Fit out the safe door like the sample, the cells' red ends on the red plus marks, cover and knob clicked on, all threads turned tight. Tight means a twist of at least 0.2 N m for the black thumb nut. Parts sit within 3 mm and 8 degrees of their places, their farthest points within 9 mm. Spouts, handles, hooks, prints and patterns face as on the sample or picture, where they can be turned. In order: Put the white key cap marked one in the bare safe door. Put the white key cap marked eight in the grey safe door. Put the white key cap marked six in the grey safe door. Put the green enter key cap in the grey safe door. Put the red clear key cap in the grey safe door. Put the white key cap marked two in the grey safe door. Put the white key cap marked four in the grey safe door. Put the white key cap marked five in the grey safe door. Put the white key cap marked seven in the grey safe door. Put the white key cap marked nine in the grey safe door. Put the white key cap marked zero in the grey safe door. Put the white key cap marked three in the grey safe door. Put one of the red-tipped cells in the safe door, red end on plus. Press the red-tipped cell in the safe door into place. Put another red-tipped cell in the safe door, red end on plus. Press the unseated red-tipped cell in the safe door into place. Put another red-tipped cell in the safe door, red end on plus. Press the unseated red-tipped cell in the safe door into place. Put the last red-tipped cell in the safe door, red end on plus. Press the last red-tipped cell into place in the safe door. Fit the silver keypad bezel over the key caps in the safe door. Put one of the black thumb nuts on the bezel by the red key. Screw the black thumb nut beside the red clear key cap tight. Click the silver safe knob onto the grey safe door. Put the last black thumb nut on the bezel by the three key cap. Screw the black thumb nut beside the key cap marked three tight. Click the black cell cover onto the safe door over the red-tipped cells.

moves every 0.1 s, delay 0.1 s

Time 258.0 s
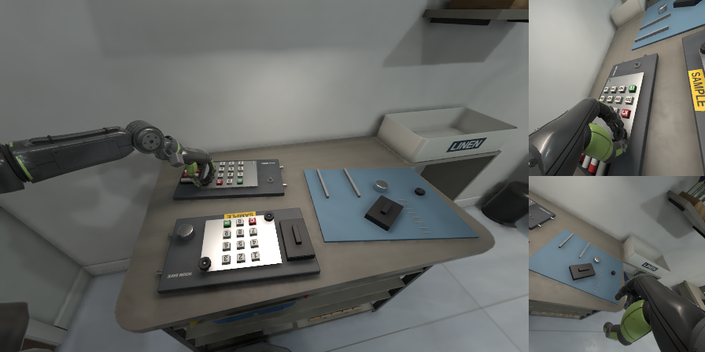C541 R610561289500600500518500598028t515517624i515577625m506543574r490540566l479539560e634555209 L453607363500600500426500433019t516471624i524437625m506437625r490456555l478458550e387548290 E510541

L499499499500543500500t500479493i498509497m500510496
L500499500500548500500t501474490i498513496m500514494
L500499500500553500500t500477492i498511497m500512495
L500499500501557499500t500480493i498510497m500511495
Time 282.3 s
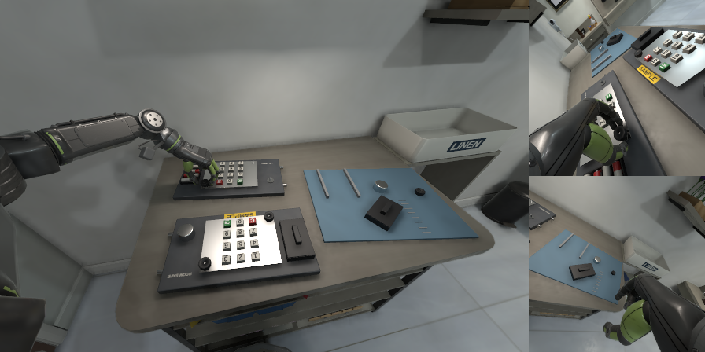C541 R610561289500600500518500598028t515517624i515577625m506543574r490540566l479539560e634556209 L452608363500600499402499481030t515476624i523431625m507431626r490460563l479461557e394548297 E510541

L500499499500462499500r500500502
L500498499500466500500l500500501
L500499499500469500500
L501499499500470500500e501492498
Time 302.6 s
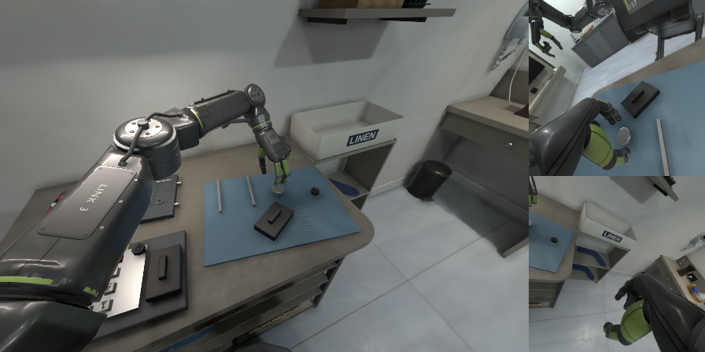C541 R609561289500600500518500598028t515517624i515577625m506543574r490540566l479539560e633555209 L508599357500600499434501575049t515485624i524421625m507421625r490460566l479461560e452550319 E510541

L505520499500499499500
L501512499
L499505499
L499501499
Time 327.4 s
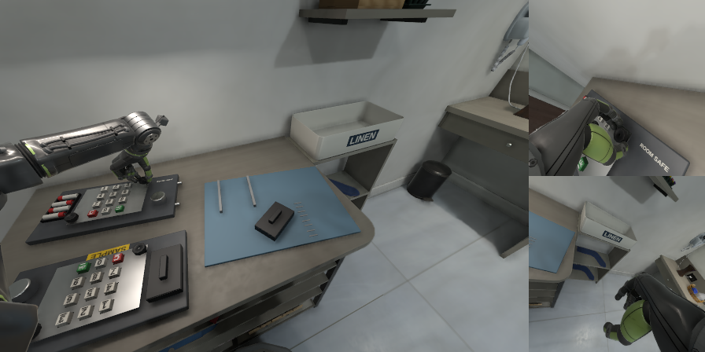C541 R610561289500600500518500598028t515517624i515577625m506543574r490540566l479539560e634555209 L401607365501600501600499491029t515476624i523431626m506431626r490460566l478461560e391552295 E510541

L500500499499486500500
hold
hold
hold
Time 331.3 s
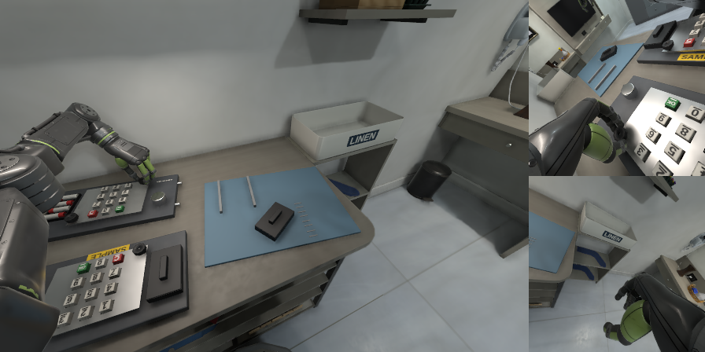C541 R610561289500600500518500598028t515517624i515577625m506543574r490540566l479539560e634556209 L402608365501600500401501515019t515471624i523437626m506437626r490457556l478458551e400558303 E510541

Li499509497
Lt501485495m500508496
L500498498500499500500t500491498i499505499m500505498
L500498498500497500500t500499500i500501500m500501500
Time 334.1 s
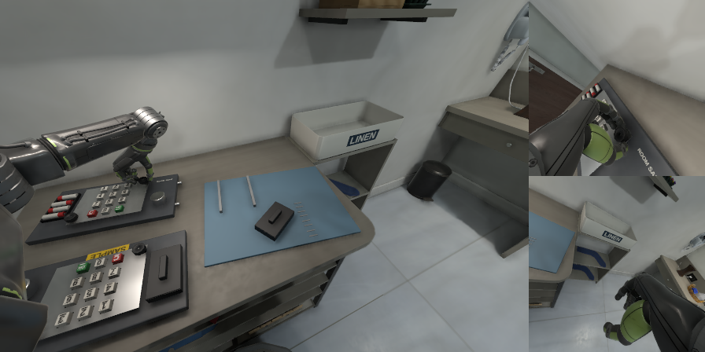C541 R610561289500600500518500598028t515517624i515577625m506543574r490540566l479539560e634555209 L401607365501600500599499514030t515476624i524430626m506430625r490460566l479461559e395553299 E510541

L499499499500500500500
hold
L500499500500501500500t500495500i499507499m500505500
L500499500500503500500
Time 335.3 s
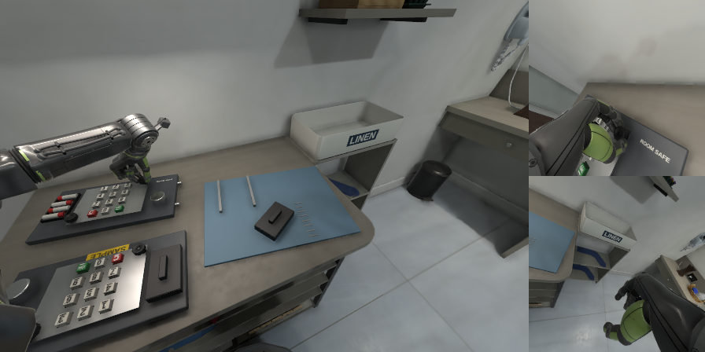C541 R610561289500600500518500598028t515517624i515577625m506543574r490540566l479539560e634555209 L401607365500600500592500461018t516469624i523436625m505437624r490460562l479460556e387554291 E510541

L499499499500557500500r500500497l500500498
L500499499500555499500
L500499499501551499500t501471488m501512495r500499497l500499498
L500499499501546499500
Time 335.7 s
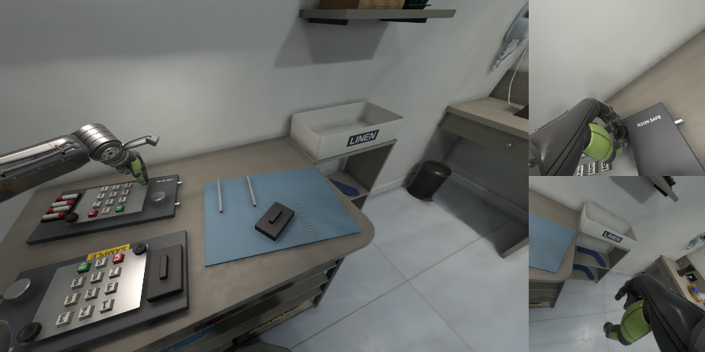C541 R610561289500600500518500598028t515517624i515577625m506543574r490540566l479539560e634555209 L402607365500600499535499406018t516469624i523435625m505437624r490460559l479460554e376556275 E510541

L500499499500542500500t500472489i498517494l500499498
L501499500500540500500t500474490m500512495r500499499
L501499499500540499500i498516494m500511495l500499499
L500499499500540499500t500475491i498515495r500499499
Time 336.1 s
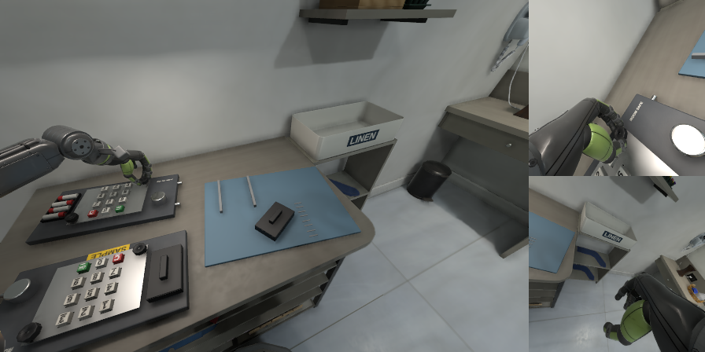C541 R610561289500600500518500598028t515517624i515577625m506543574r490540566l479539560e634555209 L402607365499600500473500404018t515469624i523435625m506437625r490459557l478459551e374557269 E510541

L500499499500541499500t501476491r500499499
L500498500500542500500
L500498500500544500500r499499499
L501498500500547500500t501475491i498515495
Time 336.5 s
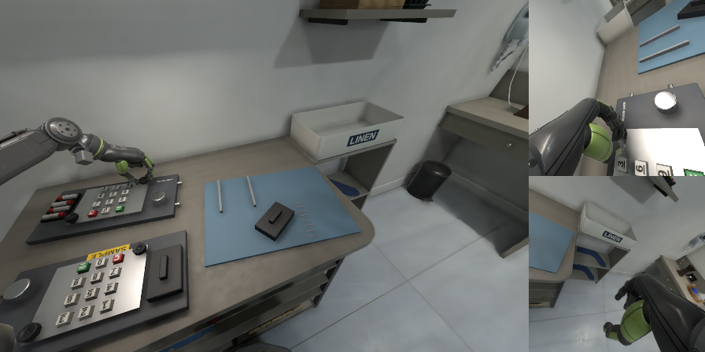C541 R610561289500600500518500598028t515517624i515577625m506543574r490540566l479539560e634555209 L402607365500600500422500437018t514469624i524435625m506436625r490458556l478458551e377558276 E510541

L501499499500549500500
L501499499500546500500
L500499499500538500500
L500498499500525501500
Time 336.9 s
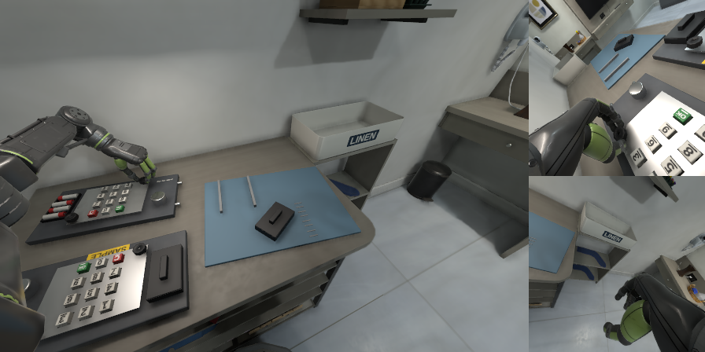C541 R610561289500600500518500598028t515517624i515577625m506543574r490540566l479539560e634555209 L402607365502600500400502500018t513470624i524437625m506436624r489457556l478458551e391559295 E510541

L500498499500511501500t503476491i497513496m500510496
hold
Lt503477492i498512496
Lt503478493m499509497
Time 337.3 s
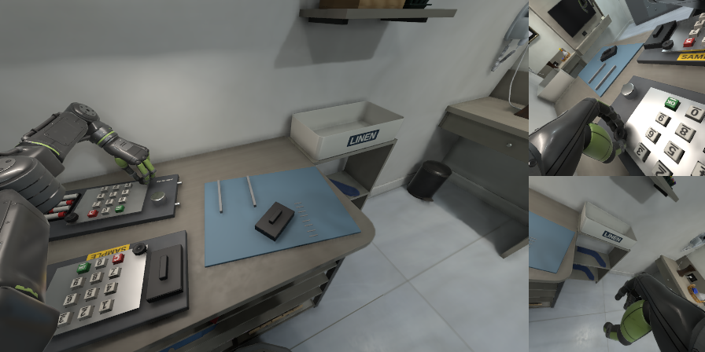C541 R610561289500600500518500598028t515517624i515577625m506543574r490540566l479539560e634555209 L402607365502600500401502515019t514470624i524436625m506436624r489457556l478458551e400559303 E510541

L500498499500499501500t501489497i499506498m500504498
L500498498500496500500t500501500i499500500m501500500
L500499499500489500500t500502500i499497500m501498500e482497486
L499499499500481500500t500504500i500496500m500496500
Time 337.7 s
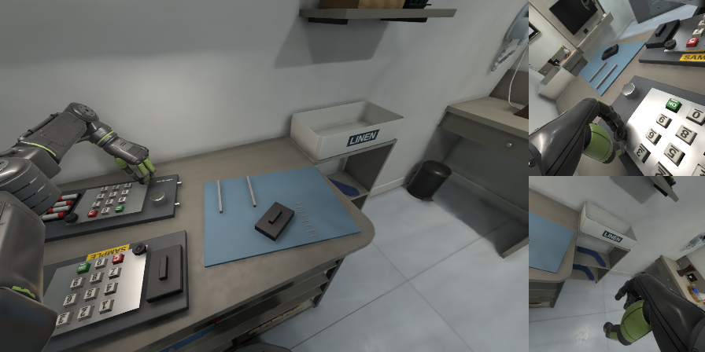C541 R610561289500600500518500598028t515517624i515577625m506543574r490540566l479539560e634555209 L402607365501600500401501511022t513472624i524435625m507435625r489457556l478458551e398559302 E510541

L499499498500470500500i500496500m500496500
L499499498500460500500
L500498499500454500500t501501500r500501504l501502502
L501498499501453500500l501502503
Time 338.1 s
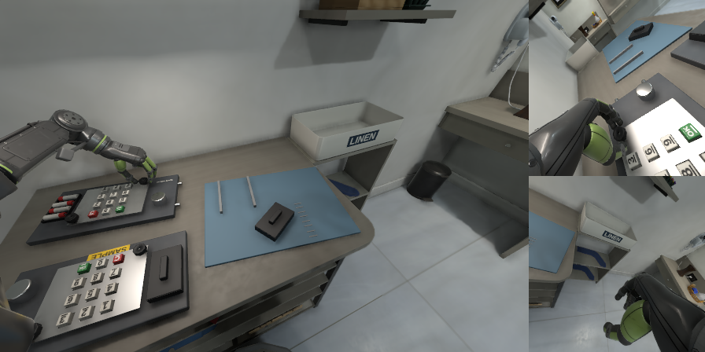C541 R610561289500600500518500598028t515517624i515577625m506543574r490540566l479539560e634556209 L401608365500600499407500463029t513475624i524431625m507431625r489457556l478458551e385559289 E510541

L501499499501454500500l500501502
L501499499501456500500r501502504l500501505
L501499500501458499500m499500500
L501499500501460499500r500501503
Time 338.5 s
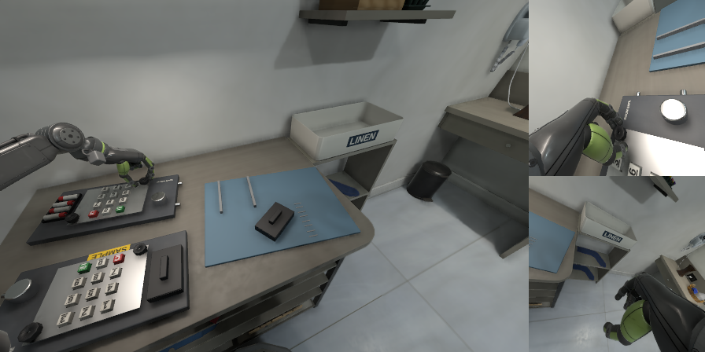C541 R610561289500600500518500598028t515517624i515577625m506543574r490540566l479539560e634556209 L401608365500600500450500413029t514475624i524431625m507431625r490460561l478461556e375558273 E510541

L501499500500460500500t501500500r500500502l501500502
L500499500500460500500r500500502
Re500501500 L500499501500459500500r500500502e503496508
L500499501500455500500l500500501
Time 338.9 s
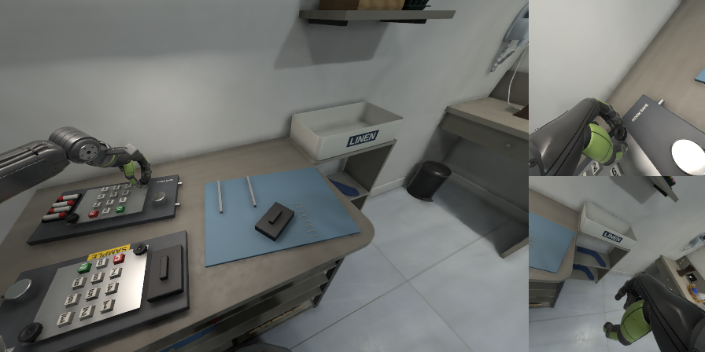C541 R610561289500600500518500598028t515517624i515577625m506543574r490540566l479539560e634556209 L401608365500600500507500400030t515475624i524431625m506431625r490460564l479461559e374558269 E510541

L500498501500450500500
L500500501500446500500
L500500501500444500500r500500501e524494540
L500500501499443500500
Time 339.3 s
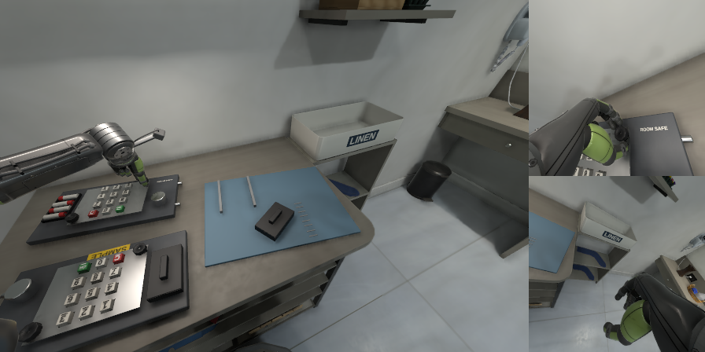C541 R610561289500600500518500598028t515517624i515577625m506543574r490540566l479539560e634556209 L401607365500600501573500431030t515475624i524431625m506431625r490460565l479461559e379556279 E510541

L500499500499442500500
L501500499499449500500e531499535
L501500499499460500500
L500500499499476500500
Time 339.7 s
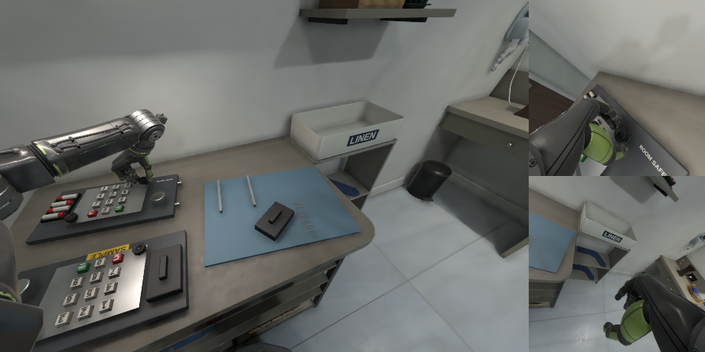C541 R610561289500600500518500598028t515517624i515577625m506543574r490540566l479539560e634555209 L401607365500600501600500502030t515475624i524431625m506431625r490460566l479461560e391554295 E510541

L500500499499490500500
L500499499500498500500
hold
Lt500498500i500502500m500501500
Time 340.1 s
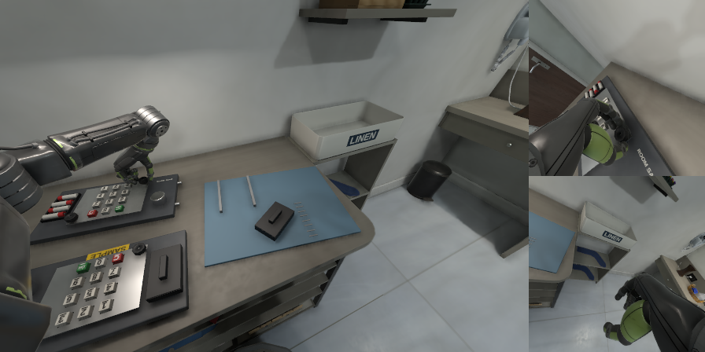C541 R610561289500600500518500598028t515517624i515577625m506543574r490540566l479539560e634555209 L402607365500600500599500517030t515475624i524431625m506431625r490460566l479461560e395555300 E510541

L499499500500502500500t500496500i500505500m500504500
L500500500500504500500t500496500i500505500
Lt500496500i500505500m500504500
L500499499500502500500t500498500i500501500m501500500
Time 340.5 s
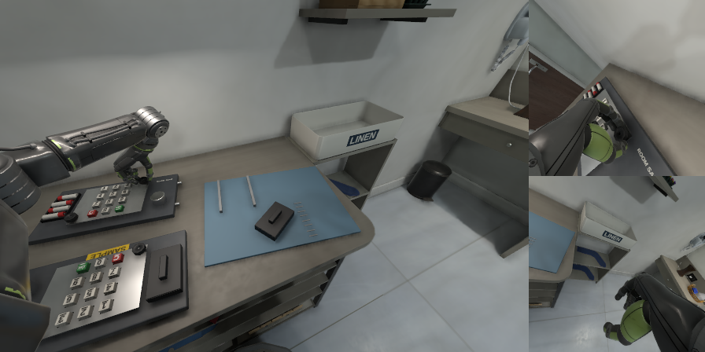C541 R610561289500600500518500598028t515517624i515577625m506543574r490540566l479539560e634555209 L402607365500600500599500513023t515473624i524435626m506434625r490460566l479461560e395555299 E510541

L500499499500508500500t501487496i499506498m500505498r500499498l500500499
L500500499500518500500t502476492i498512496m500510496r500500497l501500497
L499499499500534500500t503470488i498516494m499514494r500500497
L499499499500548499500t503470487i498516494r500500497l501499497e470499466
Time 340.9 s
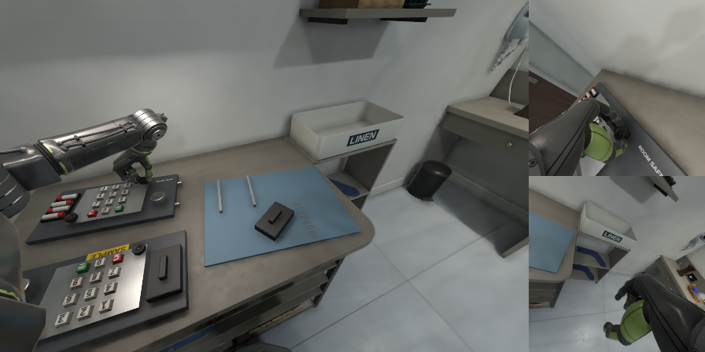C541 R610561289500600500518500598028t515517624i515577625m506543574r490540566l479539560e634555209 L402607365500600500600500494019t516470624i524436625m506435625r490460564l479461558e392555297 E510541

L499499499500555499500t503469487i497516494m499514494r500500497
L499499499500557500500i497516494r500500497l500500498
L500499499501556500500r500500497l500500498
L500499499501554500500t503470487m500513494l500500498
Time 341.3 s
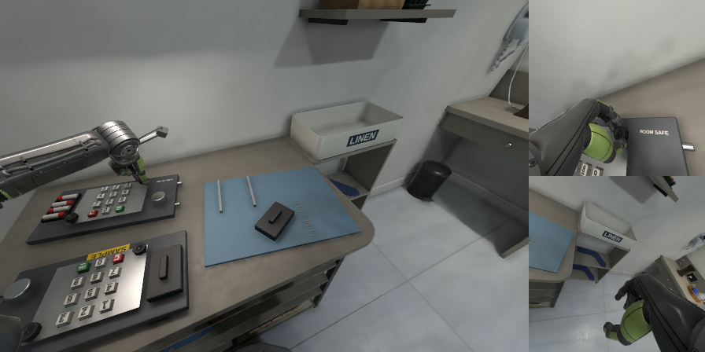C541 R610561289500600500518500598028t515517624i515577625m506543574r490540566l479539560e634555209 L402607365500600500565500424018t516469624i524436625m505436624r491460560l479460555e380556282 E510541

L500499499500550499500t502471488r500499497l500499498
L500499500500545499500t502472489i497516495m501512495l500499498
L500499500501541499500
L500499499501540500500t503473489i498515495r499499499l500499499
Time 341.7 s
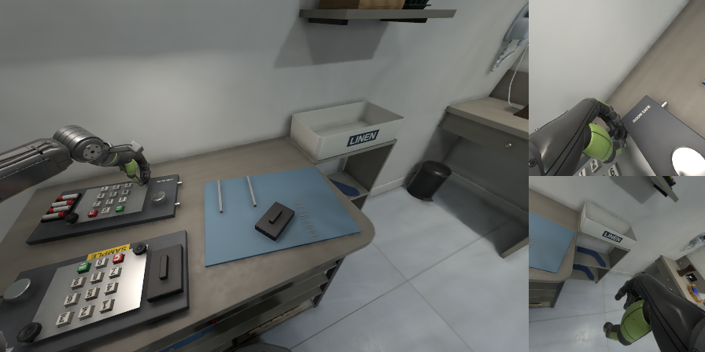C541 R610561289500600500518500598028t515517624i515577625m506543574r490540566l479539560e634555209 L402608365500600500499500400018t515469624i524436625m506436624r491459557l479459552e374558270 E510541

L500499499500540500500t503475490l500499499
Re501500500 L500499500500540500500t503477491i498514495m499512495r499498499e505497513
L501499500500542500500t503478492i497513495m499511495
L501498500500545500500i497512496
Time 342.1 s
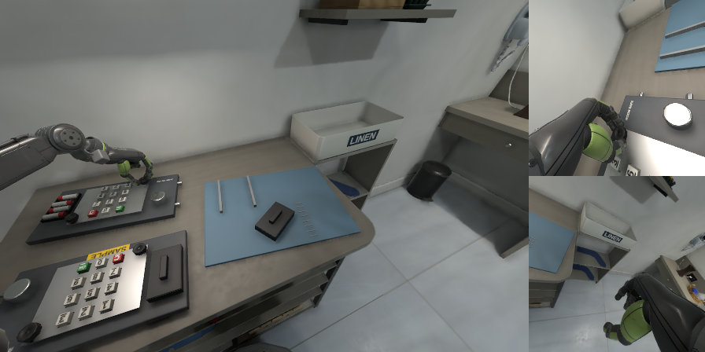C541 R610561289500600500518500598028t515517624i515577625m506543574r490540566l479539560e634555209 L402607365500600500443500418018t514469624i524436625m506435625r490458556l478458551e375558272 E510541

L501499500500547500500t503477491i497513495
L501499500500548500500t504474490i498515495m500512495
L501499499500549500500
L501499499500544500500t503477491i498513496m500511496
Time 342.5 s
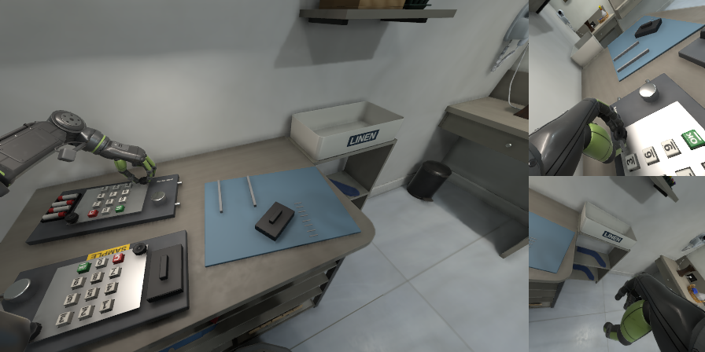C541 R610561289500600500518500598028t515517624i515577625m506543574r490540566l479539560e634555209 L402607365501600500404501473018t515469624i524436625m505436624r490457556l478458551e383558286 E510541

L501498499500535500500t504473489i497515495m500512495
L501498499500521501500t504470487i497516494m500513494
hold
hold
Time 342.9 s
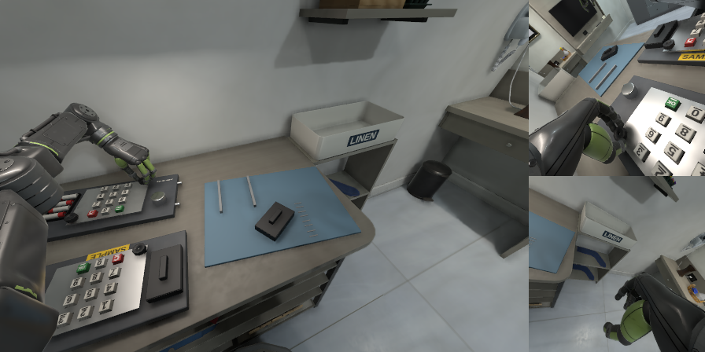C541 R610561289500600500518500598028t515517624i515577625m506543574r490540566l479539560e634555209 L402608365502600500401502515018t515470624i524437625m505437624r490457556l478458551e399559303 E510541

hold
L500498498500498501500t503476491i498512496m500510496
L500498498500494501500t501490498i499505499m500504499
L500499499500486500500t500501500i500499500m500499500
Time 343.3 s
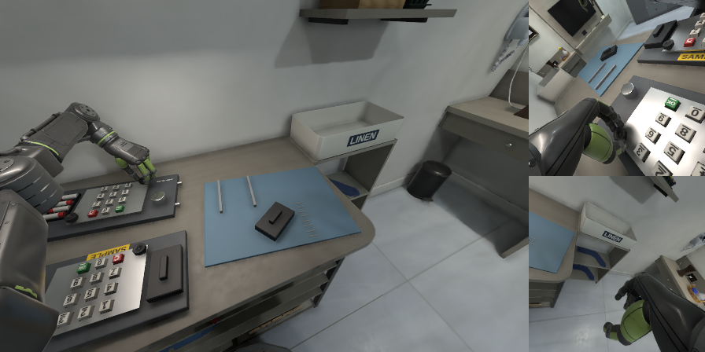C541 R610561289500600500518500598028t515517624i515577625m506543574r490540566l479539560e634555209 L402608365501600500401501514018t514470624i524437625m505436624r490457556l478458551e399559303 E510541

L499499499500477500500t501503500i500497500m500497500
L499499499500465501500t501503500i500495500m500496500
L499499499500456501500t501502500i500497500
Re501500500 L500498498501453500500m500500499e466495452
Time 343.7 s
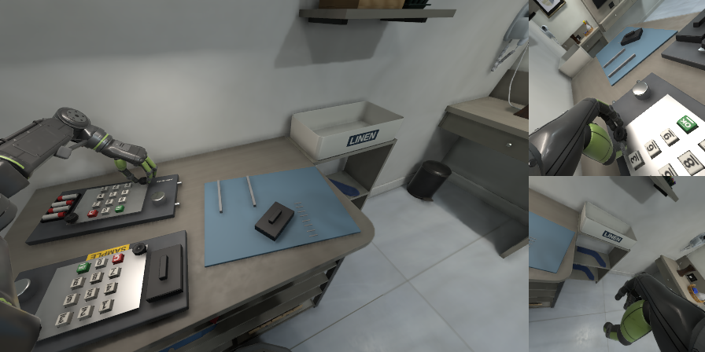C541 R610561289500600500518500598028t515517624i515577625m506543574r490540566l479539560e634555209 L402608365500600499404500474026t514474624i524433625m505433624r490457556l478458551e388559292 E510541

L500498499501453500500t500502500i500499500m501500500r500500503l501502502
L501499499501454499500r500501504l501502503
L501499499501457499500m500499501l501502503
L500499500501459500500t501500500l500501502
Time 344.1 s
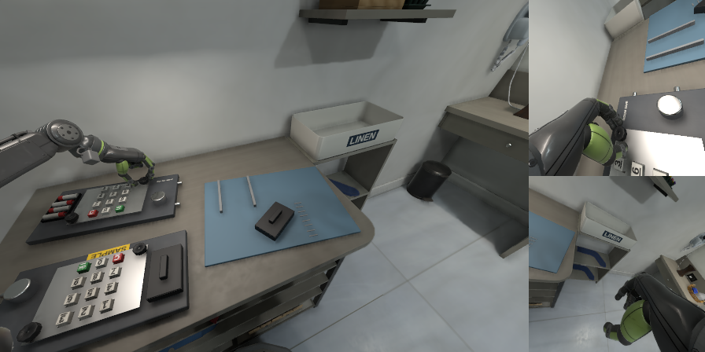C541 R610561289500600500518500598028t515517624i515577625m506543574r490540566l479539560e634555209 L402608365500600499442500419029t514476624i524432625m506432624r490458559l479460553e376558275 E510541

L500499500500460500500r500500502l500500502
L501499500500461500500l500500502
L500499500500460500500r500500502
L500500501500458500500r500500502l500500502
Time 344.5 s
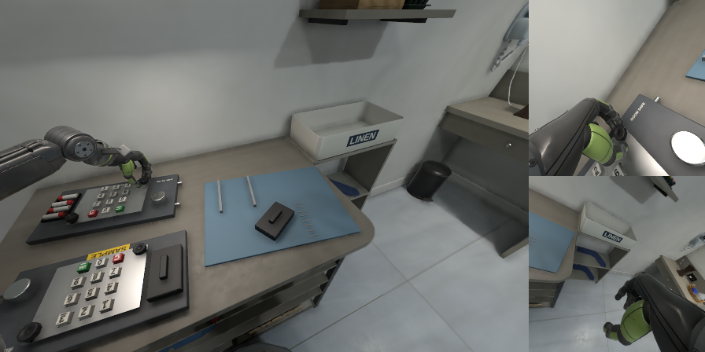C541 R610561289500600500518500598028t515517624i515577625m506543574r490540566l479539560e634555209 L401607365500600500497500400029t515476624i524431625m506431625r490458561l478461556e374558269 E510541

L500500501500453500500
L500499501500449500500r500501501l501500502e514496528
L500499501500445500500r500501501
L500499501500443500500r500501501e526495541
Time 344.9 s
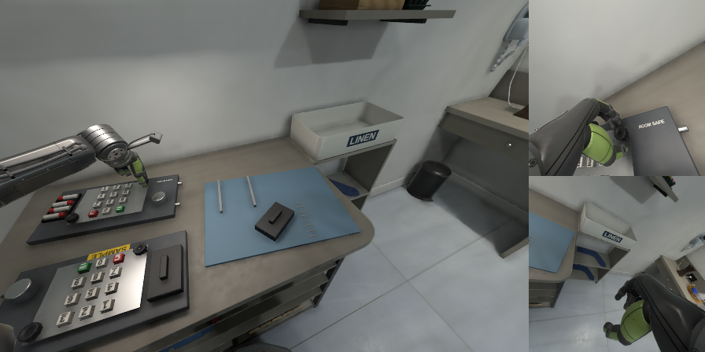C541 R610561289500600500518500598028t515517624i515577625m506543574r490540566l479539560e634556209 L401608365501600500562500422029t515476624i524431625m506431625r490459563l479461558e377558277 E510541

L500500500499442500500m501499500r500500502l500500501
L500499500499445501500r500500502
L501500500499454501500e530499532
L500499499499466500500i500499500r500501501
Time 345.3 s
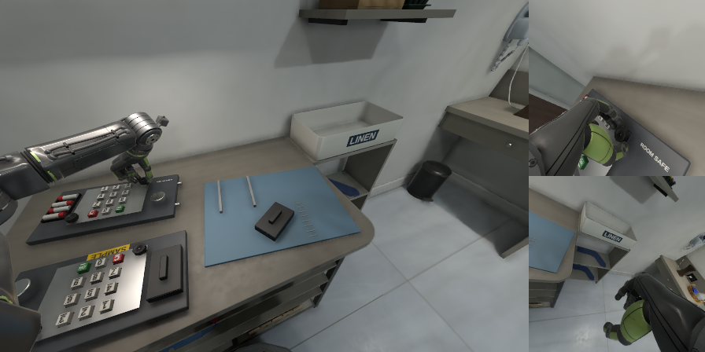C541 R610561289500600500518500598028t515517624i515577625m506543574r490540566l479539560e634555209 L401608365500600501600500492030t515476624i524431625m507431625r490459565l478461559e389557293 E510541

L500498499500482500500
L500499499500494500500
hold
hold
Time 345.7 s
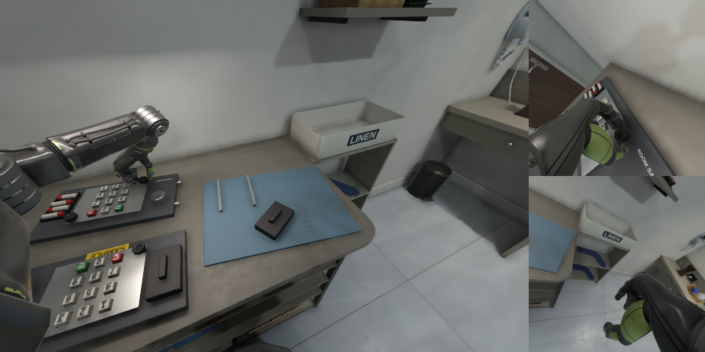C541 R610560289500600500518500598028t515517624i515577625m506543574r490540566l479539560e634555209 L401607365500600500599500515030t515476624i524430625m507430625r490460566l478461559e395556299 E510541

hold
hold
L500500500
hold
L500500500
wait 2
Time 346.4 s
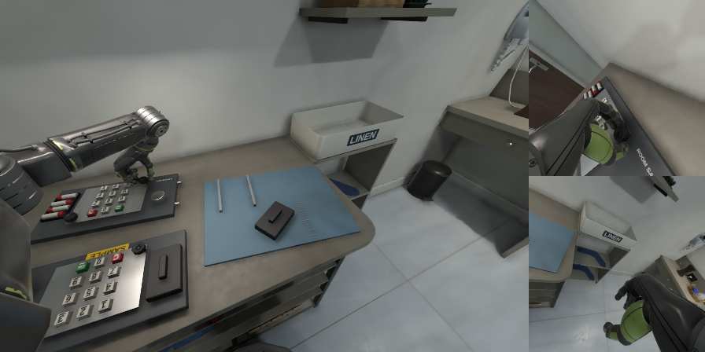C541 R610560289500600500518500598028t515517624i515577625m506543574r490540566l479539560e634555209 L402607365500600500599500515030t515476624i524430625m507430625r490460566l478461559e395556300 E510541

Li500501500m500501500
L500499499500502500500t500496500i500504500m500505500
L500499499500504500500i500504500
L499499499500504500500i500504500m500505500
L499499500500503500500t500497500i500504500
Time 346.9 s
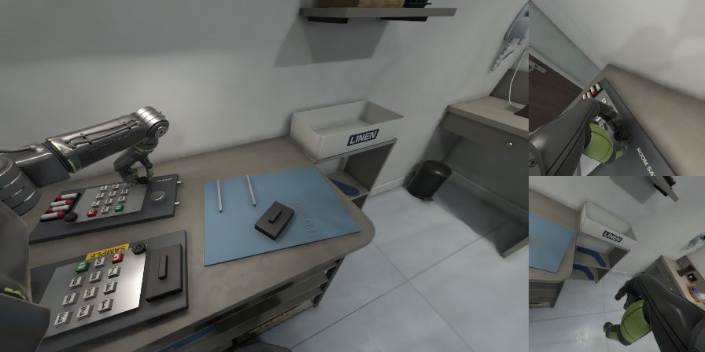C541 R610560289500600500518500598028t515517624i515577625m506543574r490540566l479539560e634555209 L402607365500600500599500511023t515473624i524434625m507435625r490460566l478461559e395556299 E510541

L500499500500511500500t500495499i499502499m500502499
L500499499500522500500t502481494i499508497m499508496r500500497l501500498
L500499499500538499500t503470488i498513495m499514493
L499499499500550499500t503468486i498515495m499515493r500500497l501500497e470499465
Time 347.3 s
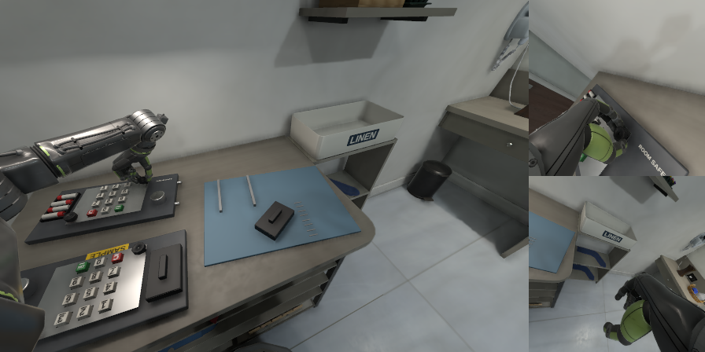C541 R610560289500600500518500598028t515517624i515577625m506543574r490540566l479539560e634555209 L402607365500600500599500487019t516470624i524436625m506436625r490460565l479461558e391556296 E510541

L499499499501556500500i498515495m500516493r500500497
L499499499501557500500r500500497l501500498
L500499500500555500500r500500497l500500498
L500499500500553500500i497516495r500500497l500500498
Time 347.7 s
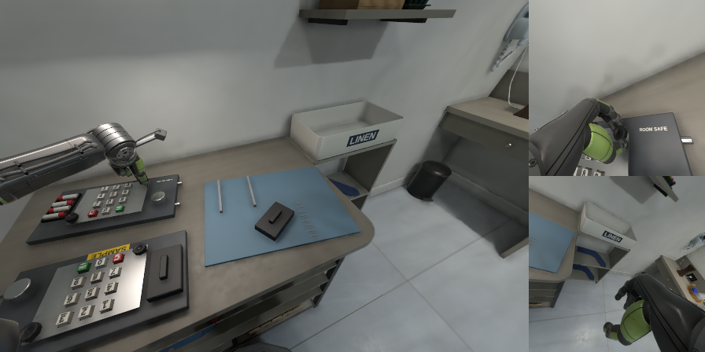C541 R610561289500600500518500598028t515517624i515577625m506543574r490540566l479539560e634555209 L401608365500600500559500419018t516469623i525436625m507436625r490460561l479461555e379557280 E510541

L500499500501548499500
L500499500501543499500t502471488i497515495r500499498l500499498
L501499500500540500500t502472489m498515494r500499498
L501498500500539500500t502474490i497514496
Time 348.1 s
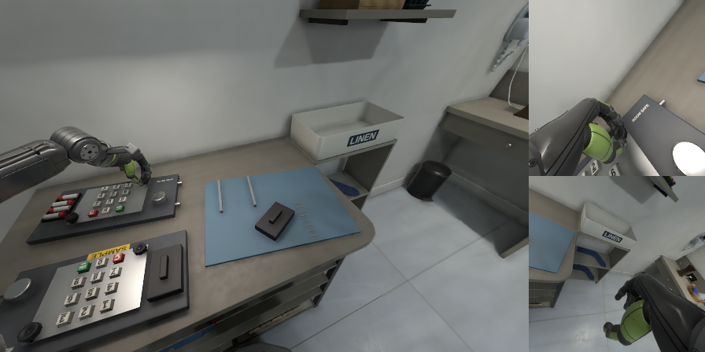C541 R610561289500600500518500598028t515517624i515577625m506543574r490540566l479539560e634555209 L401608365500600500494500400018t516469623i525436625m507436625r490460558l479460553e374558270 E510541

L501499500500540500500t502475491i497513496m499513495r500499499l500499499
Re501500500 L500499500500540500500t501476491i498512496e506498514
L500499499500542500500t501478492i498511496m501511495r500499499l500499499
L500499500501545500500t500479493i498510497m500510496r499499499
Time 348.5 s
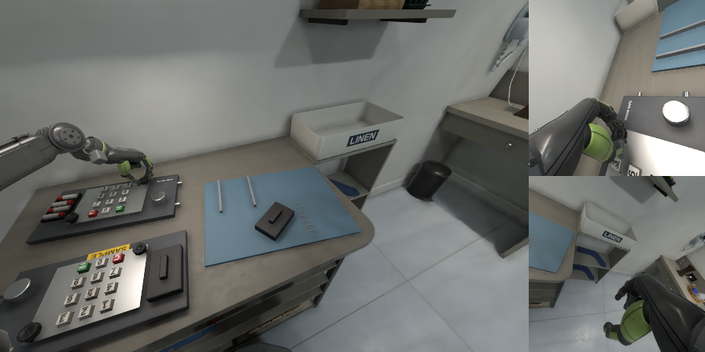C541 R610561289500600500518500598028t515517624i515577625m506543574r490540566l479539560e634555209 L402608365500600499439500420018t516469624i524436625m505437625r490459557l478459552e375558273 E510541

L501499500501548500500t500480493r499499499
L501499499500549500500t500479492r500498499
L501499500500547500500t500478492i499512496m500511495
L501499500500541501500t501475490i498513495m500513494
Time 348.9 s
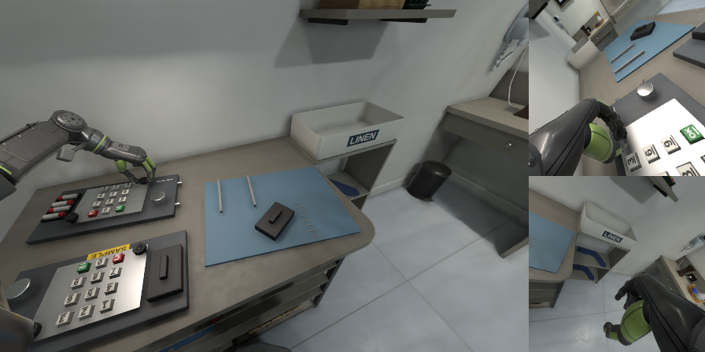C541 R610561289500600500518500598028t515517624i515577625m506543574r490540566l479539560e634555209 L402608365501600500402501478018t515470624i523436625m505437625r490457556l478458551e385559288 E510541

L501499499500531501500t501474490i498514495
L501498499500517501500t501472489m500514494
Lt502470488i498514495
Lt502471488
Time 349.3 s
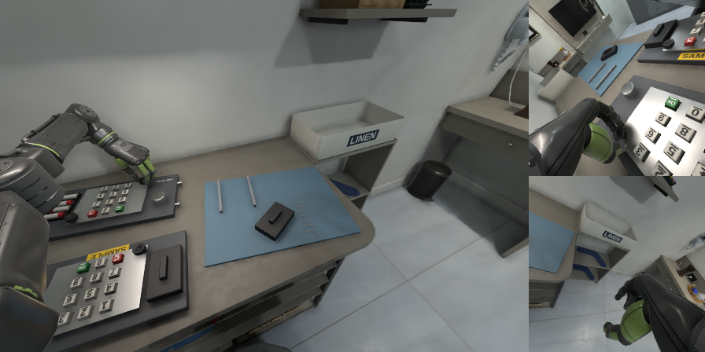C541 R610561289500600500518500598028t515517624i515577625m506543574r490540566l479539560e634555209 L402608365502600500401502515018t515470624i524437625m505437625r490457556l478458551e399560303 E510541

Lt501472489i498513496m500513494
Lt501481494i499509497m500509496
L500499499500497500500t500495499i500502499m500502499
L500499499500492500500t500501500i500498500m500498500
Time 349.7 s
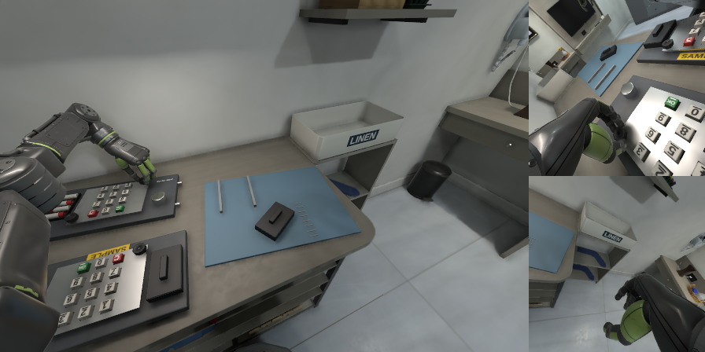C541 R610561289500600500518500598028t515517624i515577625m506543574r490540566l479539560e634555209 L402608365501600500401501515018t515470624i524437625m505437625r490457556l478458551e400560303 E510541

L499499499500484501500t500503500i500496500m500496500
L499499499500475501500t500503500i500496500m500496500e468498470
L500499499500463500500
L500499499501455499500t500502500m500498500r500501501l500500501
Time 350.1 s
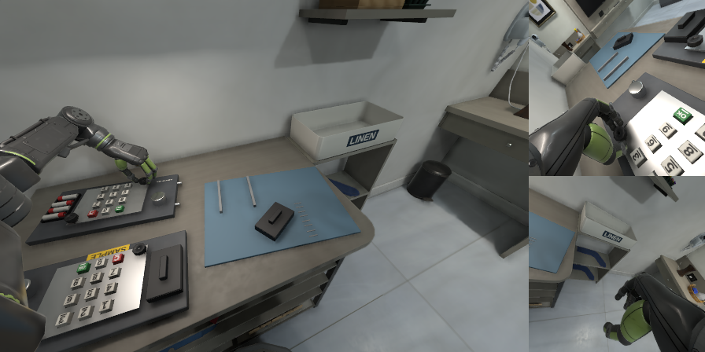C541 R610561289500600500518500598028t515517624i515577625m506543574r490540566l479539560e634556209 L402608365500600500401500486026t515474624i524432625m505433625r490457556l478458551e391560295 E510541

L500499498501453499500r500502504l500501504
L500499499501454500500m501499500r500501503l500501503
L500499499500456500500i499499500r500501506l501502505
L501498500501458499500l500500503
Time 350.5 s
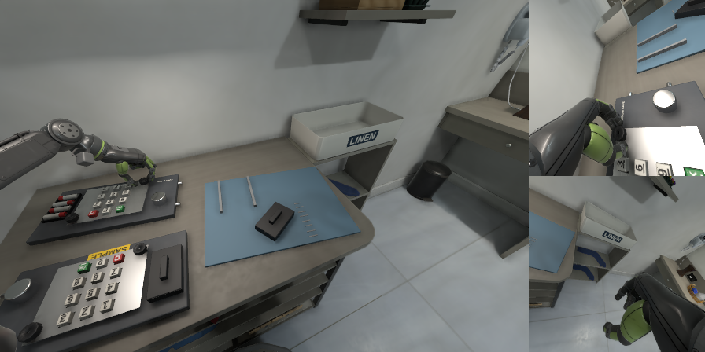C541 R610561289500600500518500598028t515517624i515577625m506543574r490540566l479539560e634556209 L402608365500600500432499426029t515475624i524432625m506431625r490458559l478460554e378559277 E510541

L501499500501459499500l500500503
L501499500500459500500r500500502
L501499500500460500500r500500502
L500499500500460500500l501500501
